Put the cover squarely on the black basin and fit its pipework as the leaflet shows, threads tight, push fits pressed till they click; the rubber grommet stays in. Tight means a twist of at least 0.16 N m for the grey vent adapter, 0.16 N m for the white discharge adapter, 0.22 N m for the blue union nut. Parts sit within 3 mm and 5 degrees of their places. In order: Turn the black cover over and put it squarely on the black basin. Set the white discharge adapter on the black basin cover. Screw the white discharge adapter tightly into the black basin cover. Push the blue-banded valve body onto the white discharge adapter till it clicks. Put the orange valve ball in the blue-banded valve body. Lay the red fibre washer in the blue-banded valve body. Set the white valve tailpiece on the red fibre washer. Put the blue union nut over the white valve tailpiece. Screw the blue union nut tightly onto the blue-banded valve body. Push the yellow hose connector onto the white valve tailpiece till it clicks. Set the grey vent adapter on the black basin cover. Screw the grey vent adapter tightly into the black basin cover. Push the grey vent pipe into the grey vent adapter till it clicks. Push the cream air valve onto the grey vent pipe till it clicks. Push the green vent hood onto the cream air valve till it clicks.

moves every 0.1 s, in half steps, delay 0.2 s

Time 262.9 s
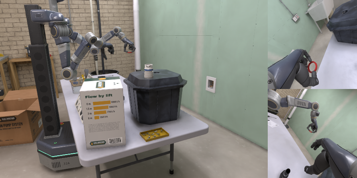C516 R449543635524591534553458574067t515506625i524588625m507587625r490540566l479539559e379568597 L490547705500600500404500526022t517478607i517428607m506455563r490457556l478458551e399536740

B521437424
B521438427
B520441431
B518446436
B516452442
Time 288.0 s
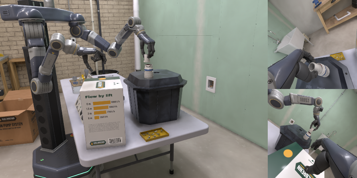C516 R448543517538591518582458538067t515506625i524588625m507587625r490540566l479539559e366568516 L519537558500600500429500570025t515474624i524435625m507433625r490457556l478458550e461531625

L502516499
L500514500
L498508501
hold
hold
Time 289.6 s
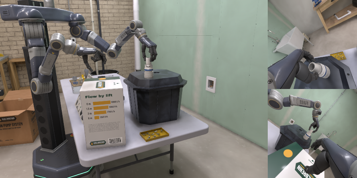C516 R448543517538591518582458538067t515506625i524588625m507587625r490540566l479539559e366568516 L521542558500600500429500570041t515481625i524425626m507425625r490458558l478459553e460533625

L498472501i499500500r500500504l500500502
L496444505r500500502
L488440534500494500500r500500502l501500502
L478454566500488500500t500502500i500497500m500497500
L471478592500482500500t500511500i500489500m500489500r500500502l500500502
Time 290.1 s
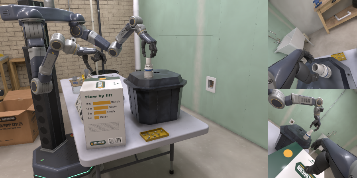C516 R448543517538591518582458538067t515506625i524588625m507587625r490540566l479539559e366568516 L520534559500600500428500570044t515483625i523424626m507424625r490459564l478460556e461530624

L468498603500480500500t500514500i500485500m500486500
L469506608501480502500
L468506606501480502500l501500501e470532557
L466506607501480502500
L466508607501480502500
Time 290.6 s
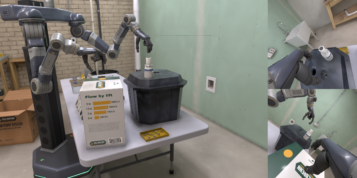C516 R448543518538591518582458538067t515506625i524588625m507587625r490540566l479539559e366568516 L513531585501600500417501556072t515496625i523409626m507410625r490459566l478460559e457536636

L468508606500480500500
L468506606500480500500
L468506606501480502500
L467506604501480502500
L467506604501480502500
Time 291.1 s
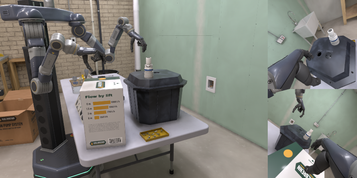C516 R448543518538591518582458538067t515506625i524588625m507587625r490540566l479539559e366568516 L504533615501600499408501539074t515498625i523409626m507409625r490459566l479460559e446545650

L467506604501480502500
L467506604501478502500e457508544
L467506604502478499500e447500562
L468504606502478499500e440494569
L468504606500478500500e434490568
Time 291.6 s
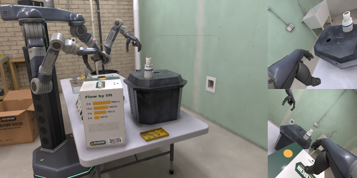C516 R448543517538591518582458538067t515506625i524588625m507587625r490540566l479539559e366568516 L495535644500600500402500519074t515498625i523409626m507409625r490459566l479460559e435550660

L467506604500478500500e436490555
L467506604500478500500e448498533
L468506603500478500500e461502517
L467508601501476502500e465502513
L466520600501474502500
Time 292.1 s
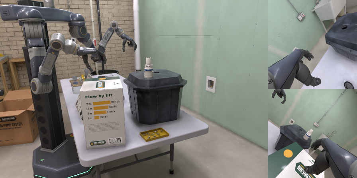C516 R448543518538591518582458538067t515506625i524588625m507587625r490540566l479539559e366568516 L486537674501600500400501498074t515498625i523409626m507409625r490459566l479460559e418548675

L469534596500474500500
L475558580502476499500e472532471
L479578561502478499500e471540454
L488588536502480499500e468542447
L494588516503484501500e479540440
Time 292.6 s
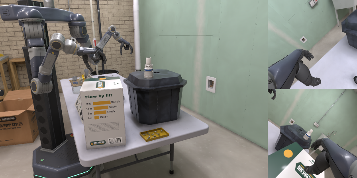C516 R448543518538591518582458538067t515506625i524588625m507587625r490540566l479539559e366568516 L479548699500600499403500475074t515498625i523409626m507409625r490459566l479460559e409552674

L497568502501490502500e495532444
L499542498500494500500
L499518498
L497504499
hold
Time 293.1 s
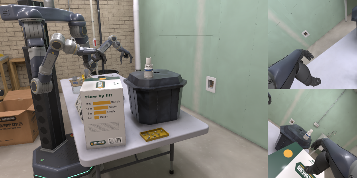C516 R448543518538591518582458538067t515506625i524588625m507587625r490540566l479539559e366568516 L478566702500600499407500464074t515498625i523409626m507409625r490459566l479460559e404561660

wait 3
L498498497
L498496497
hold
L499498498
hold
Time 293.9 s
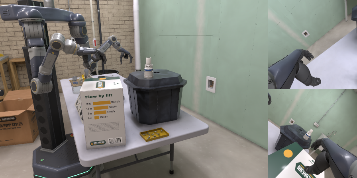C516 R448543518538591518582458538067t515506625i524588625m507587625r490540566l479539559e366568516 L478566702500600500407500464074t515498625i523409626m507409625r490459566l479460559e404562659

hold
B499502502
B496507509
B492515520
B488523532
B483531542
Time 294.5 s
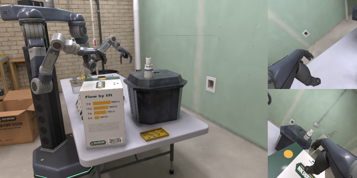C516 R448543519538591518582458539067t515506625i524588625m507587625r490540566l479539559e366568517 L476566704500600500407500463074t515498625i523409626m507409625r490459566l479460559e403562661

B479538551
B476543559
B473547565
B470551570
B468553574
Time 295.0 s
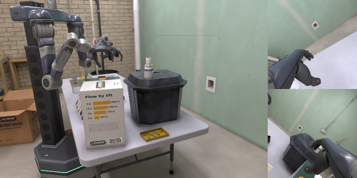C516 R454543556534591525574458552067t515506625i524588625m507587625r490540566l479539559e374568540 L450566743500600500415500448074t515498625i523409626m507409625r490459566l479460559e385562687

B467554577
B467555577
B468554575
B470551571
B472548567
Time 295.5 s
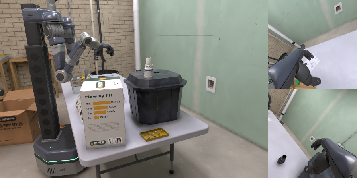C516 R448543617526591533556458571067t515506625i524588625m507587625r490540566l479539559e376568578 L391566795500600500433500426074t515498625i523409626m507409625r490459566l479460559e345562723

B475543561
B478538553
B482532543
B487525534
B491517524
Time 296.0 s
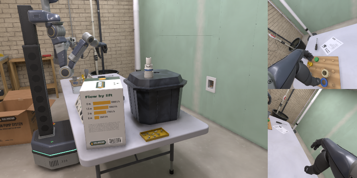C516 R430542667517591538537458583067t515506625i524588625m507587625r490540566l479539559e370568611 L331566825500600500453500412074t515498625i523409626m507409625r490459566l479460559e304562744

B495509512
hold
hold
hold
hold
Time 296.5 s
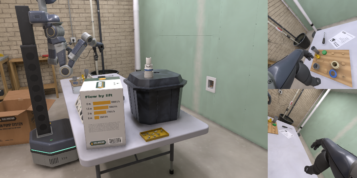C516 R421542681514591540530458585067t515506625i524588625m507587625r490540566l479539559e366568621 L310566831500600500460500408074t515498625i523409626m507409625r490459566l479460559e290562748

hold
hold
hold
hold
L500526500
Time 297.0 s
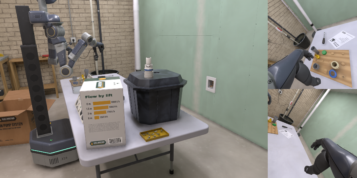C516 R422543681514591540530458585067t515506625i524588625m507587625r490540566l479539559e366568621 L311566831500600500460500408074t515498625i523409626m507409625r490459566l479460559e290562748

L500558500
L501584502
L501598502
L501604502
L502602503
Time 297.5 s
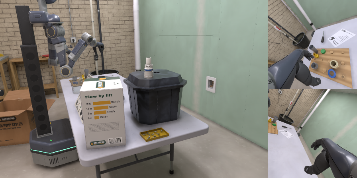C516 R422543681514591540530458585067t515506625i524588625m507587625r490540566l479539559e366568621 L311578832500600500460500408074t515498625i523409626m507409625r490459566l479460559e293564743

L503604501
L501604502
L500604500
L500602500e499502491
L500594500e496500498
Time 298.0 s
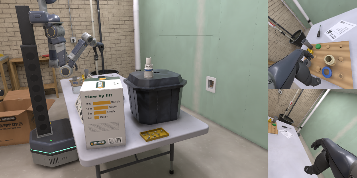C516 R422543681514591540530458585067t515506625i524588625m507587625r490540566l479539559e366568621 L312607833500600499460499408074t515498625i523409626m507409625r490459566l479460559e297567734

L497582499e498498504
L499560498
L499536498
L499514498
hold
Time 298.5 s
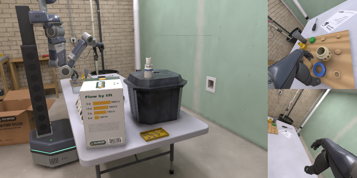C516 R422543681514591540530458585067t515506625i524588625m507587625r490540566l479539559e366568621 L312632833500600499460500408074t515498625i523409626m507409625r490459566l479460559e297567734

hold
hold
hold
L501518497
L501536497
L499538498
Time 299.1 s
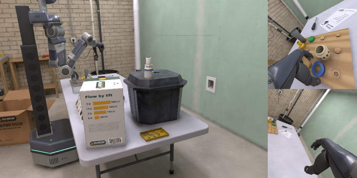C516 R422543681514591540530458585067t515506625i524588625m507587625r490540566l479539559e366568621 L312634833500600500460500408074t515498625i523409626m507409625r490459566l479460559e297567734

L499528498t500497500i500503500m500504500
L499514498t500489500i500511500m500512500
Lm500512500
Lt500490500i500510500m500512500
Lt500501500i500511500m500504500
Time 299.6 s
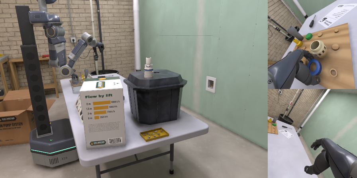C516 R422543681514591540530458585067t515506625i524588625m507587625r490540566l479539559e366568621 L312642833500600500460500408060t515491625i523416626m507417626r490459566l479460559e297567736

Lt500498499i500501499m500502499
Lt501487499i500502499m499504498r500500497l500500498
Lt501477497i499504499m499507498
Lt501477497i499508499m500509498r500500497l500500497
Lt501477497i499512499m500513498r500500497
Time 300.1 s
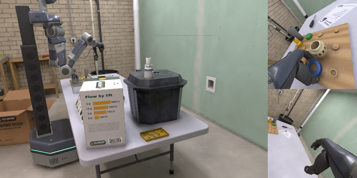C516 R422543681514591540530458585067t515506625i524588625m507587625r490540566l479539559e366568621 L312642833500600500460500408053t516489624i524421625m506421625r490459565l479460558e297567736

Lm500514497r500500497l501499498
L500496500r500500497l501499498
L500474500500502500500r500500497l500499498
L499448498501506502500
L501424497500512500500t500477496m500512497r500499497l500500498
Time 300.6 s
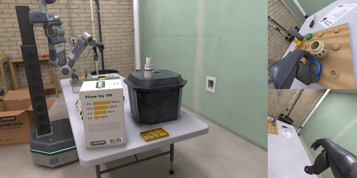C516 R422543681514591540530458585067t515506625i524588625m507587625r490540566l479539559e366568621 L312641833500600500460500408051t516488625i524422626m506421625r490460560l479459555e297567736

L504406495500516500500
L512396492500518500500l500499498
L520398487499520498500r499499499
L530400481499522498500
L539404475500524500500
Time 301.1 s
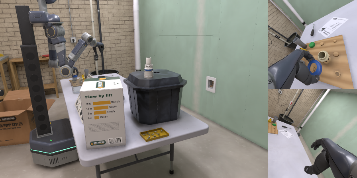C516 R422543681514591540530458585067t515506625i524588625m507587625r490540566l479539559e366568621 L314618831500600500448500415051t515488624i524422626m506421625r490459557l478459552e297567734

L550412471500526500500t501477496r500499499
L560420467499528498500
L570430460497528499500
L574438456498528501500
L577446453500530500500
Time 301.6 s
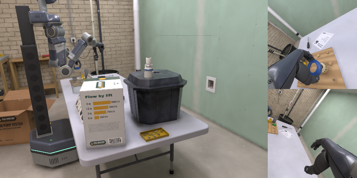C516 R422543681514591540530458585067t515506625i524588625m507587625r490540566l479539559e366568621 L328593824500600500429500430051t515488624i524422626m506421625r490457556l478458551e297567735

L581452453499530498500
L581454453499528498500
L583454452499528498500
L583454452500528500500
L582456450500528500500
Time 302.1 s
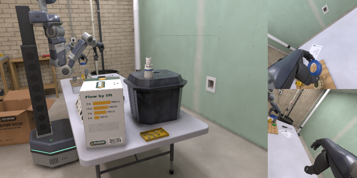C516 R422543681514591540530458585067t515506625i524588625m507587625r490540566l479539559e366568621 L350579811500600500412500452051t515488624i524422626m506421625r490457556l478458551e298566740

L580454451499528498500
L581454453499528498500
L581454453500528500500e519476556
L582456450499528498500e527472557
L580456451499526498500e537470555
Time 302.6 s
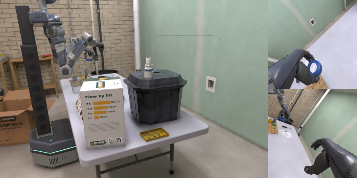C516 R422543681514591540530458585067t515506625i524588625m507587625r490540566l479539559e366568621 L373567798499600500403499477051t515488624i524422626m506421625r490457556l478458551e302562752

L580454451501526497500e545466552
L581454453501526497500
L583454452500526500500
L582454450500526500500
L580454451499524498500
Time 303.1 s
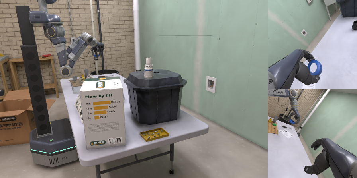C516 R422543681514591540530458585067t515506625i524588625m507587625r490540566l479539559e366568621 L396555785500600500400500503051t515488624i524422626m506421625r490457556l478458551e313553767

L580454451501524497500
L580454451501526497500
L580454451499526498500
L581454453500524500500
L581454453502524499500
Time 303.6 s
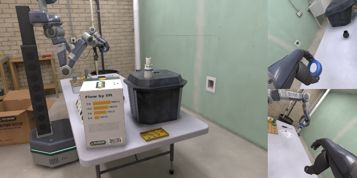C516 R422543681514591540530458585067t515506625i524588625m507587625r490540566l479539559e366568621 L420542772500600500404500528051t515488624i524422626m506421625r490457556l478458551e333539775

L577456453501524497500t502477496
L562464460499520498500
L546472471499514498500
L524484485
L504494495502502499500
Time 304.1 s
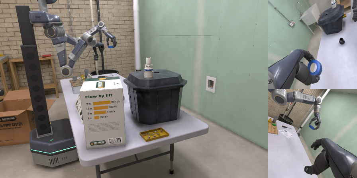C516 R422543680514591540530458585067t515506625i524588625m507587625r490540566l479539559e366568621 L440531760499600500412500547051t515488624i524422626m506421625r490457556l478458551e353522772

Le496496505
L497498502499500498500
L498498501
hold
B502496494
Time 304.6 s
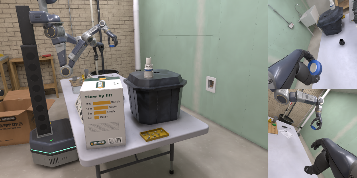C516 R422543680514591540530458585067t515506625i524588625m507587625r490540566l479539559e366568621 L442530759500600500413500549051t516488624i524422626m506421625r490457556l478458551e356519771

B506488484
B510480473
B514472463
B517464453
B519458445
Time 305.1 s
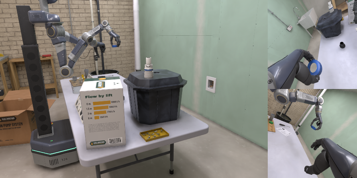C516 R428542670517591539535458584067t515506625i524588625m507587625r490540566l479539559e368568615 L453530747501600499416501554051t516488624i524422626m506421625r490457556l478458551e365519766

B521453438
B523449432
B524445427
B525443424
B526442423
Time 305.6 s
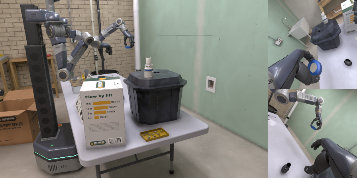C516 R447543624525591534554458573067t515506625i524588625m507587625r490540566l479539559e376568587 L489530693500600499431501572051t516488624i524422626m506421625r490457556l478458551e405519735

B525443424
B524444426
B523447430
B522451436
B520457442
